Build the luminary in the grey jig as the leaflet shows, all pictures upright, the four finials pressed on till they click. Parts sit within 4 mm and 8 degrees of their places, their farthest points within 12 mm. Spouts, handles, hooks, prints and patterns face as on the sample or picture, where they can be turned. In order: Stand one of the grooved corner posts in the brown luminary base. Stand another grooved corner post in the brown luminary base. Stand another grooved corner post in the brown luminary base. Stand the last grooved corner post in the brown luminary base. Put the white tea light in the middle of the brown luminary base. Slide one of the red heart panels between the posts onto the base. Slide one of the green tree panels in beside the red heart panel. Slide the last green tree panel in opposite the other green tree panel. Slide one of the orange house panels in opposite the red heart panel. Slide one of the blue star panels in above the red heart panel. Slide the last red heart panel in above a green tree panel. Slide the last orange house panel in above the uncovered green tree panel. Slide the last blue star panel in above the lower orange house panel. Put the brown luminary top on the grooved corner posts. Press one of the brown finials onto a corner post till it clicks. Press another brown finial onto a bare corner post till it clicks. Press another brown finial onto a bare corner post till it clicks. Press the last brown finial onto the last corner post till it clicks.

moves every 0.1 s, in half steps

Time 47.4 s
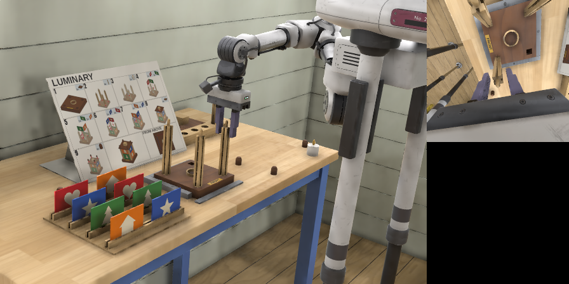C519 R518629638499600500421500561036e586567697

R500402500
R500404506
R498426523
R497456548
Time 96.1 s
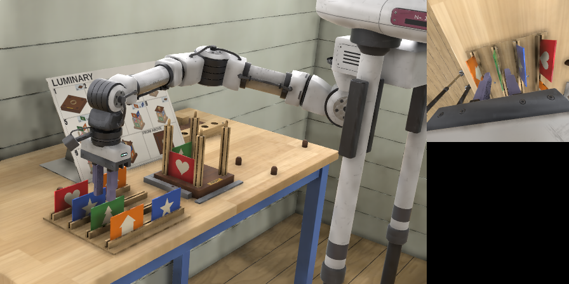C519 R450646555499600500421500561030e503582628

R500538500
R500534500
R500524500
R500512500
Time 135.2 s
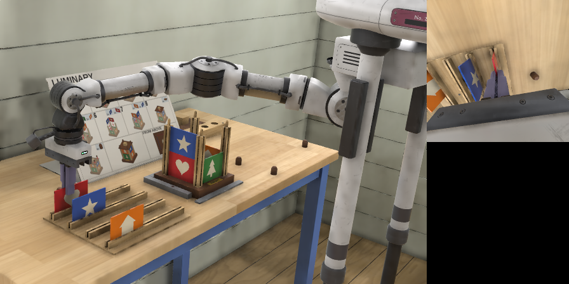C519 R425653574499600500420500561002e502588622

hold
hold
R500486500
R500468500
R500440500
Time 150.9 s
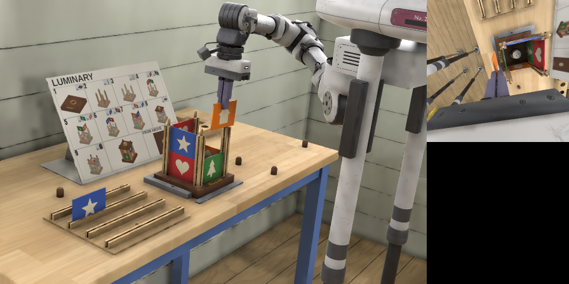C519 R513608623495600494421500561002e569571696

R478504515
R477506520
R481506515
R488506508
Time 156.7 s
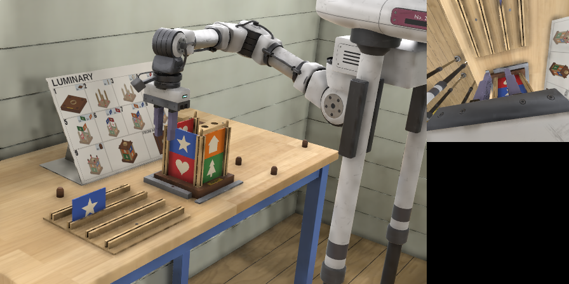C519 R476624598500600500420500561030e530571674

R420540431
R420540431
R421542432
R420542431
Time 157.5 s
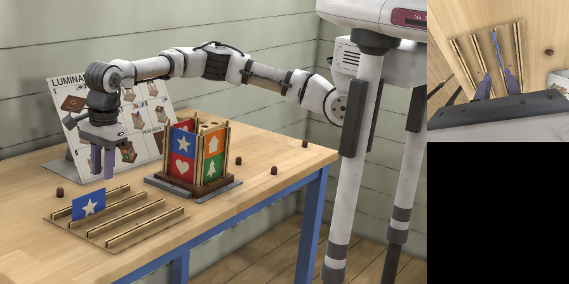C519 R444641570500600500420500560030e506581639

R446528455
R466518472
R482510490
hold
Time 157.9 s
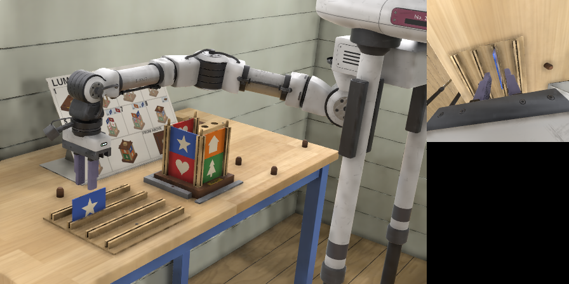C519 R437644565500600500420500561030e503585627

hold
R500500500
hold
R500508497
R500518497499502499500
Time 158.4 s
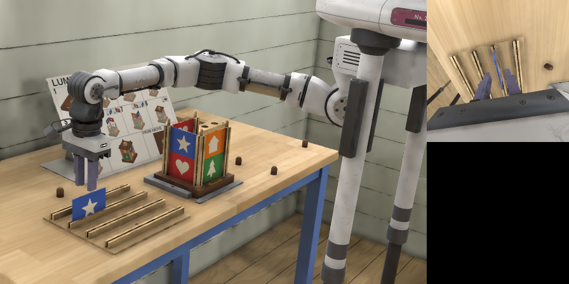C519 R437645565499600500420500561030e503585627

R500532497
R500540500
R500536500
R500524500
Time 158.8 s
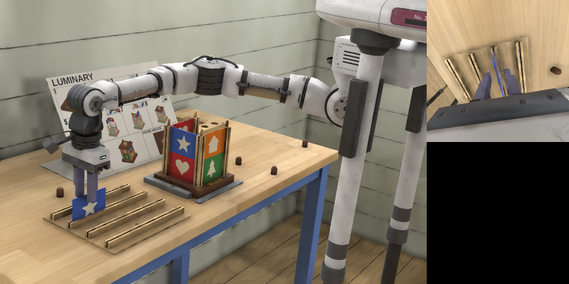C519 R437651564500600499421500561030e502589627

R500512500
hold
R500500500
R500500500500500500470
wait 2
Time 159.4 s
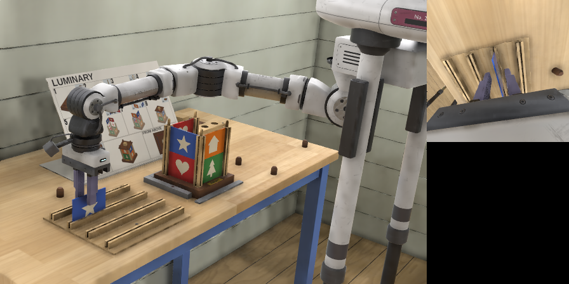C519 R437653564500600499421500561030e502589627

hold
hold
hold
hold
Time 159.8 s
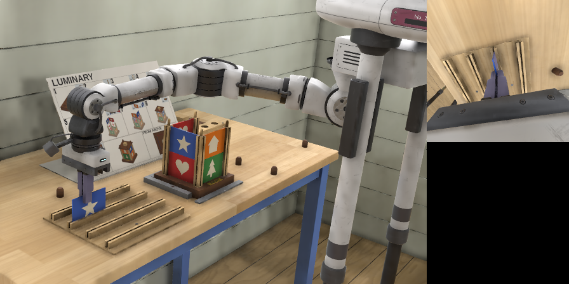C519 R437653564500600499421500561002e502589627

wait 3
R500486500
R500468500500498500500
R500440500500492500500
R501418501500484500500
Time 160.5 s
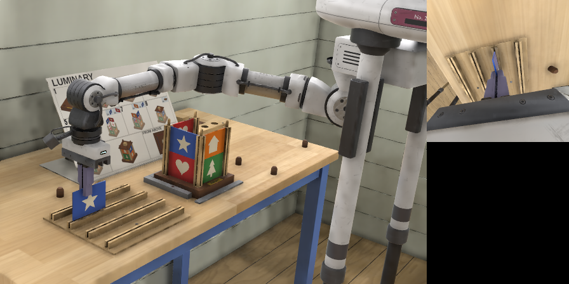C519 R437649564500600499420500560002e503586627

R509404508500476500500
R521408519499470499500
R540428539499468499500
R560450559499466499500
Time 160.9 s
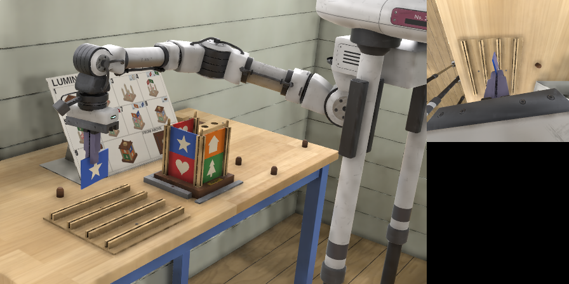C519 R442628568500600499409501542002e505577633

R572462570499464499500
R575466572499464499500
R575466572499466499500
R576468574499466499500e550494588
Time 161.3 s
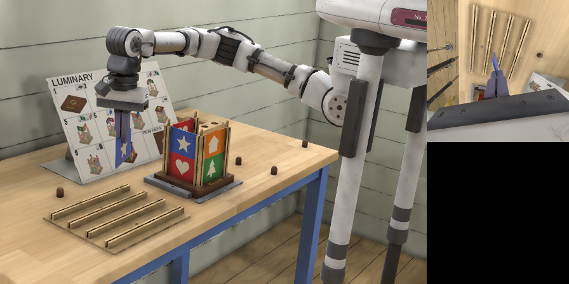C519 R457620583500600498401501517002e514573653

R576468574499464499500e555502586
R576468574499464499500
R575468572497464497500
R575468572500466497500
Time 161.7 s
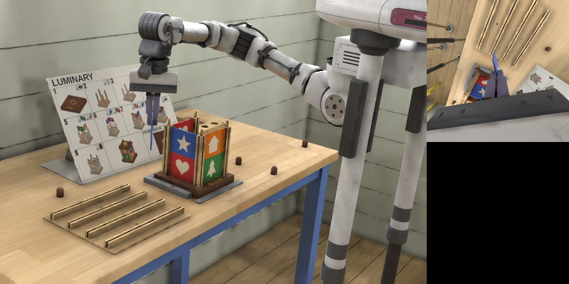C519 R473613598501600496400501491002e527572670

R574468574500466497500e575486567
R574466574499464499500e584474562
R574466577499464499500e584488559
R570466578499464499500e589486553
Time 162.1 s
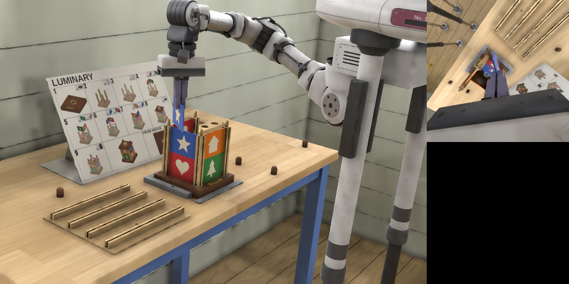C519 R488606614502600496406500466002e543569684

R564468581497466497500e592486547
R560468586499466499500e592492541
R557468589499464499500e593490534
R553470590499464499500e598480526
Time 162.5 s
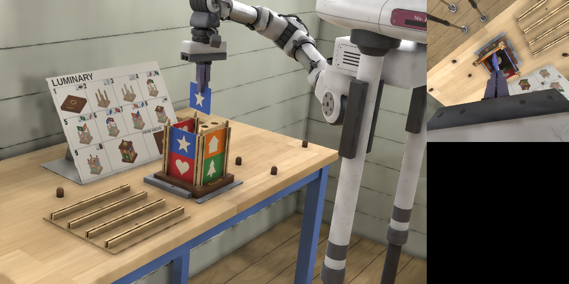C519 R501599632504600495418500443002e563567693

R549482589499466499500e596486521
R546500584499468499500e589498518
R535530566499470499500e570508514
R522556544500474500500e556508510
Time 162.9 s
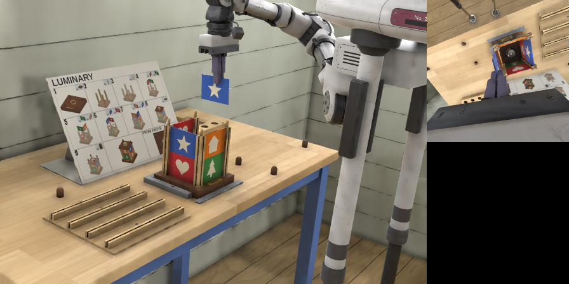C519 R511599649505600495433500425002e582566697

R511556521500484500500e536498502
R503540508e521496500
R501520501e506500500
R500508500
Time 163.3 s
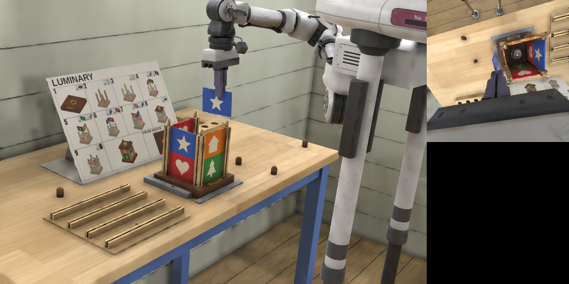C519 R513608651506600495439500421002e587566697

hold
hold
R495500493
R489500485
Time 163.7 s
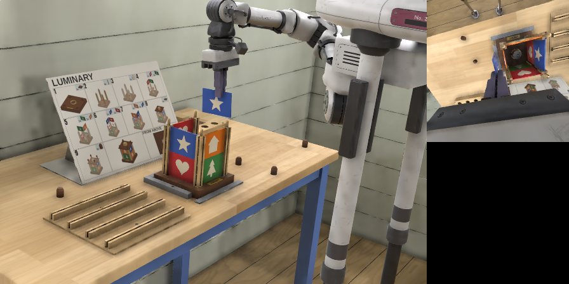C519 R512608651506600495439500421002e586567697

R485502478
R484504475
R489504482499500501500
R494504489
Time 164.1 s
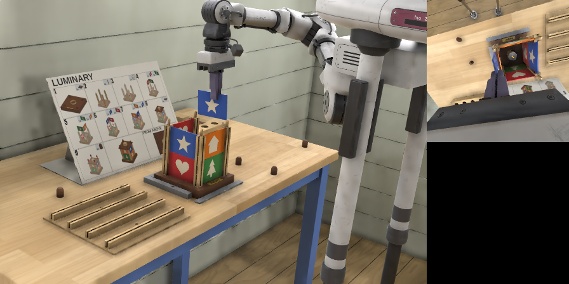C519 R509609647506600495439500421002e582566696

R500506494
R500508497
R500508500
R500510500
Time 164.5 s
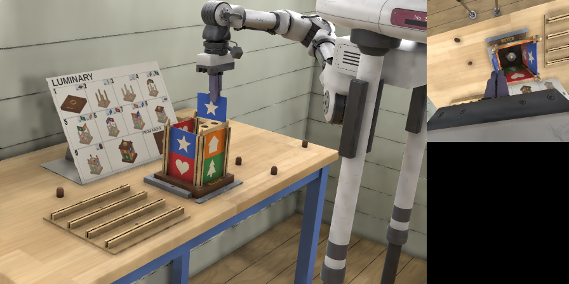C519 R509611646505600495439499421002e581567697

R500510500
R500508500
hold
hold
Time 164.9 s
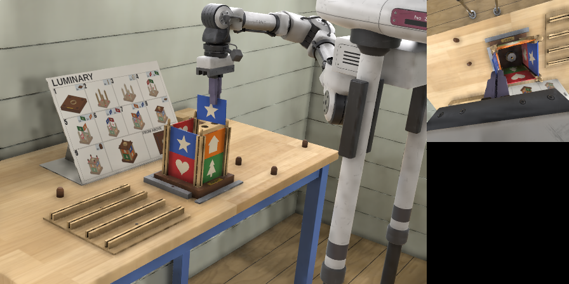C519 R509612646505600495439499421002e581567697

hold
R500502503
R499504504500498503500
R499506504
R500506500
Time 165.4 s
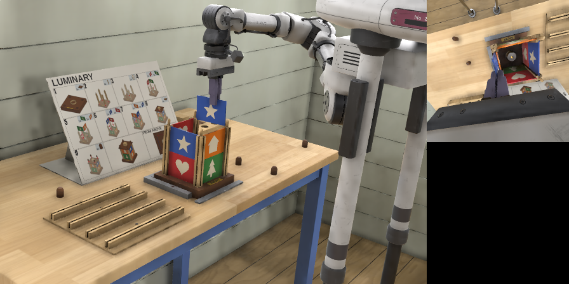C519 R509613646504600495440498420002e582568697

R500508500
R499510499
hold
R500502500
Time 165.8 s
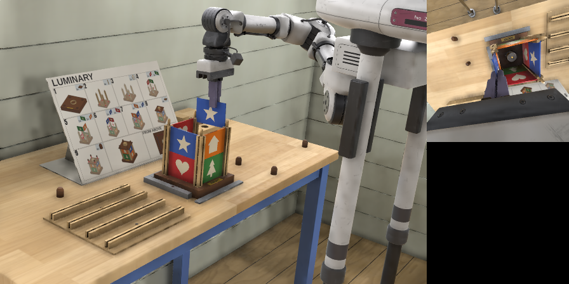C519 R509615646504600495440498420002e582569697

hold
hold
R501506499503500503500
R501512496506500505500
R503518494509500505500
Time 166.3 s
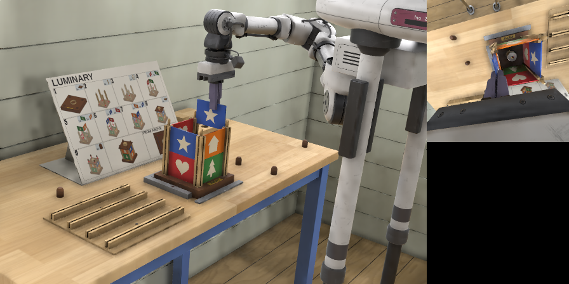C519 R509616646501600498440499420002e582569697

R503524497507500504500
R501542499
R500558500
R499554499
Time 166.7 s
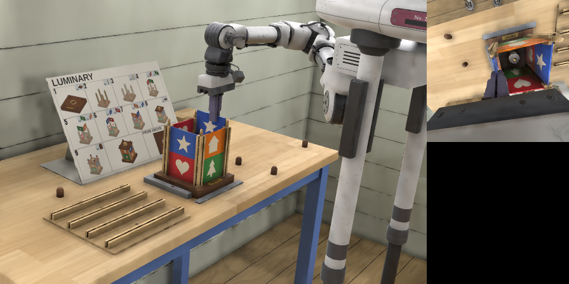C519 R509626645500600500440500420002e582571698

R499538499
R501524499
R500516500
R500510500
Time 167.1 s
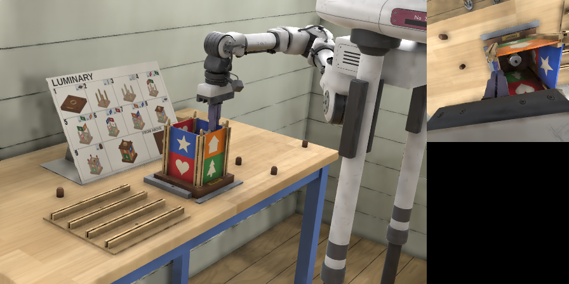C519 R509630645500600500440500420002e582574699

hold
hold
R500502500500500500516
R500500500
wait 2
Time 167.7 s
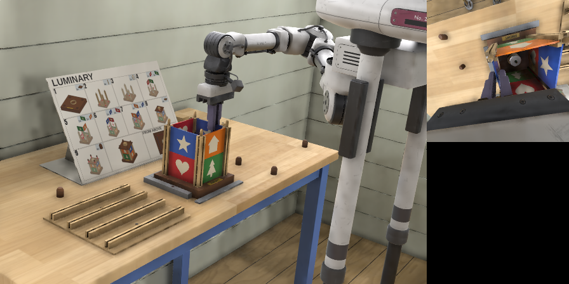C519 R509630645500600500440500420017e582574699

hold
hold
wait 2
R500488500
R500474500
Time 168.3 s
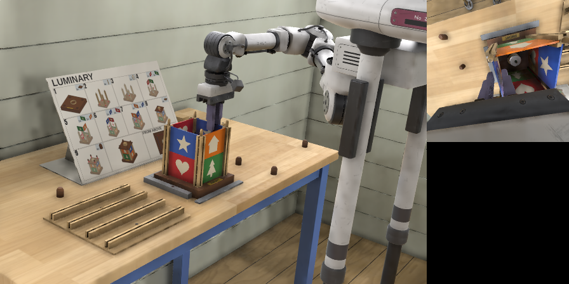C519 R509630645500600500440500420018e582574699

R500456500
R500444500
R500450500
R500466500
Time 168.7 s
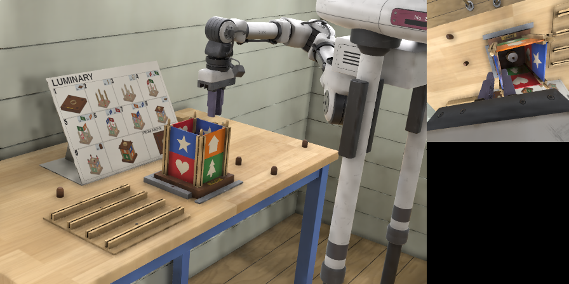C519 R509619645500600500440500420018e582569698

R500484500
hold
R500500500
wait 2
B507494500
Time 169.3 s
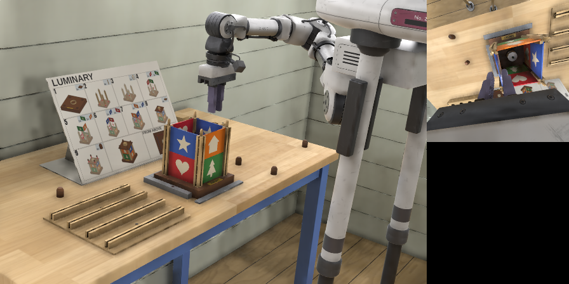C519 R509617645500600500440500420018e582569697

B518485500
B529476500
B533472500
B530475500
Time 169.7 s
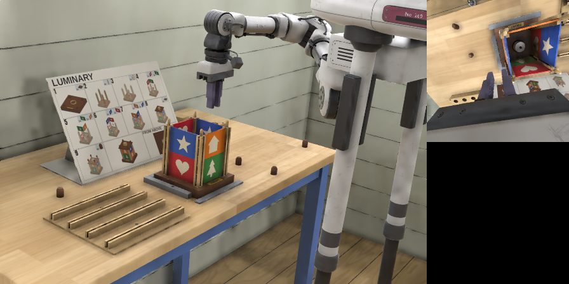C519 R508618659500600500440500420018e581569711

B519484500
hold
hold
hold
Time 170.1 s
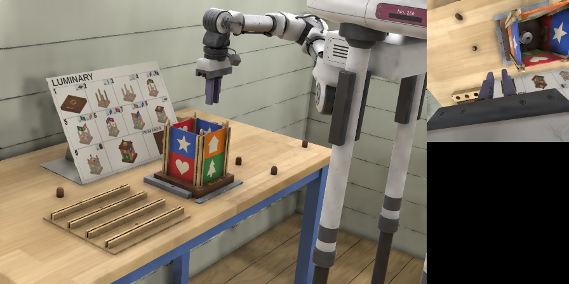C519 R507617665500600500440500420018e580569717

hold
hold
hold
hold
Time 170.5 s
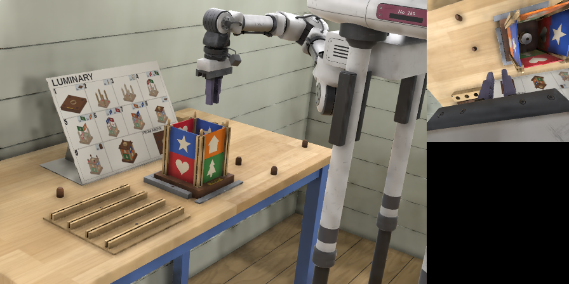C519 R507617664500600500440500420018e580569717

R496504513500506500540
R492508530500512500540
R486514552500522500540
R481518569500532500540
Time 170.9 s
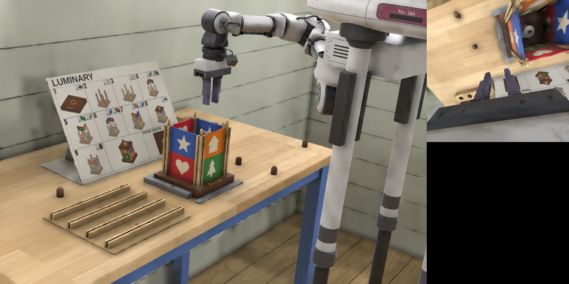C519 R506619669500600500435500424029e582570717

R478522579500538500530
R478522582500538500500
R476522584501536501500
R478522582501536501500
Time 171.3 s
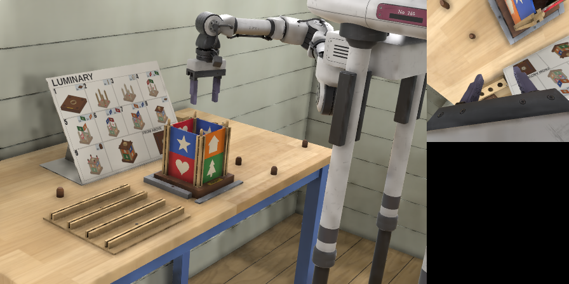C519 R501624687500600499415500447066e586572718

R478522582501538501500
R476522584500538500500
R476522584500536500500
R478522582501536501500
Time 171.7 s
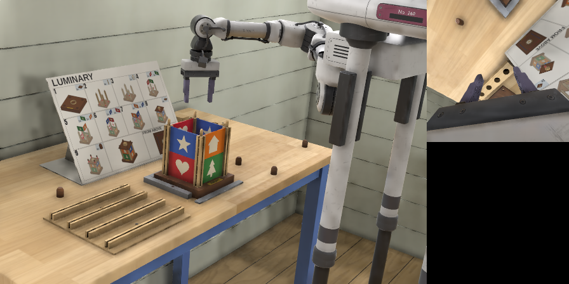C519 R496628705500600499404500472066e585574719

R478522582501538501500
R476522581500538500500
R475522582500538500500
R476522584503536500500
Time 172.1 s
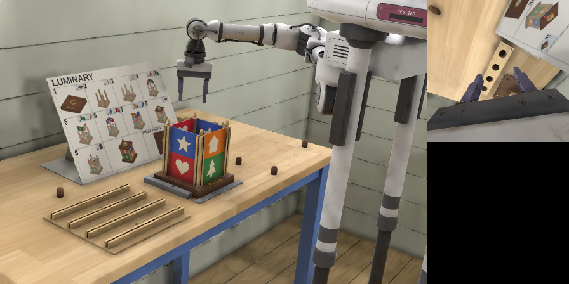C519 R492633722500600499400500499066e582577719

R478522582503536500500
R478522582501538501500
R476522584501538501500
R475522582501536501500
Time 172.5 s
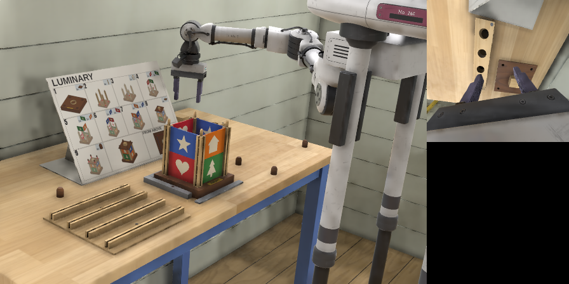C519 R487638740500600500404500526066e575580719

R476522581501536501500
R476522581501536501500
R477526576500536500500
R481532566500532500500
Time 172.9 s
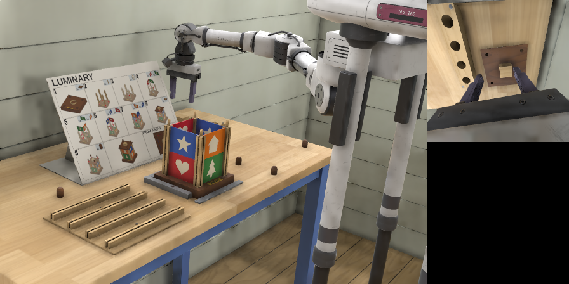C519 R482643757500600499414500551066e563585717

R488534543501518501500
R494532519503506500500
R497518506
hold
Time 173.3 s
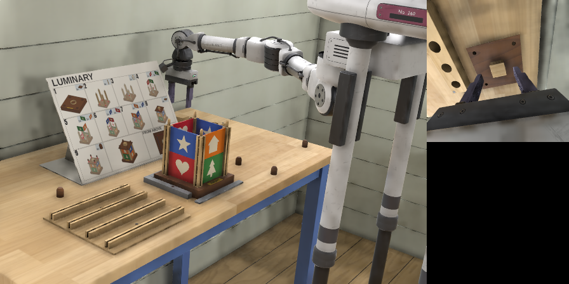C519 R481649763500600500419500558066e558589715

hold
hold
R503508503
R506518505499500501500
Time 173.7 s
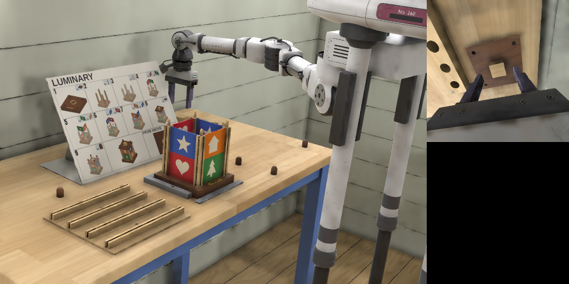C519 R481650763500600500418500558066e558589716

R510536509
R510550509
R507556507
R503552503
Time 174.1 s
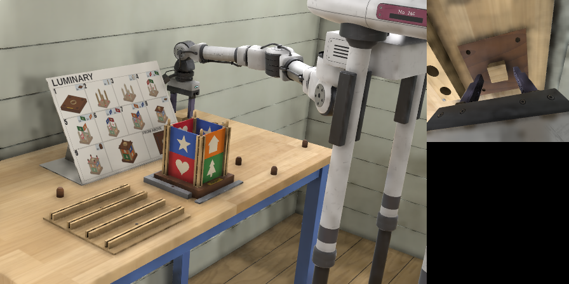C519 R483660765500600500418500558066e559594716

R501538501
R500524500500498500500
R500510500
hold
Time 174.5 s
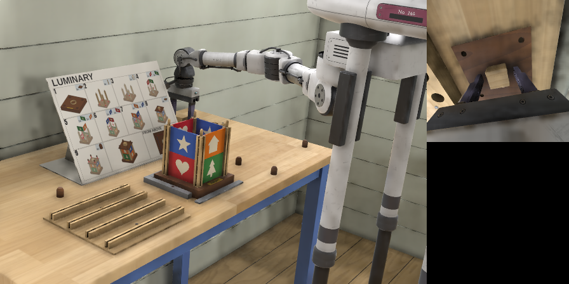C519 R483665765500600500418500557066e559597716

hold
R500500500500500500460
R500500500500500500460
R500500500500500500460
hold
R500500500500500500460
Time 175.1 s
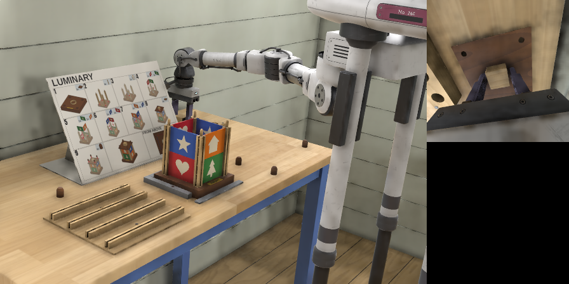C519 R483665765500600500418500557042e559597716

R500500500500500500460
R500500500500500500490
R500500500500500500490
R500500500500500500490
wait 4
R500486500
R500468500
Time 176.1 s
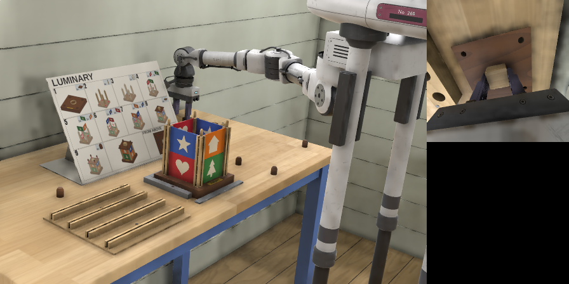C519 R483663765500600500418500557039e559596716

R500436500
R503412497
R508400485500502500500
R517402472
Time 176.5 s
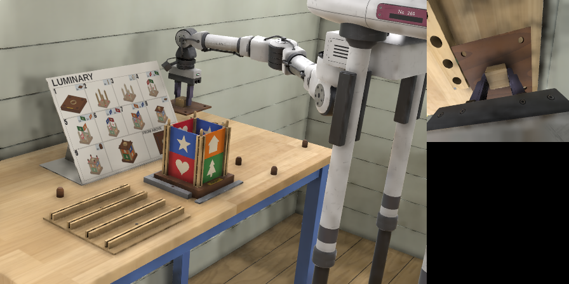C519 R484645763500600500418500558039e561588717

R531420447
R545442425
R553460413
R556468408
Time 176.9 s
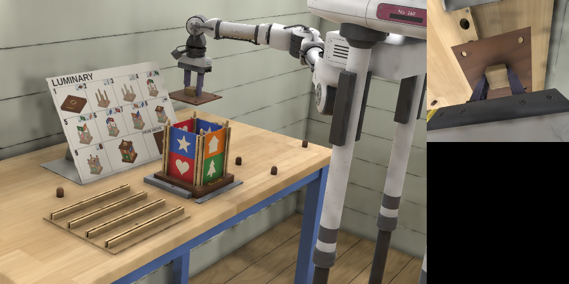C519 R493633747499600501418499558039e577578719

R553472405497502500500
R547472402
R540470401
R532470398
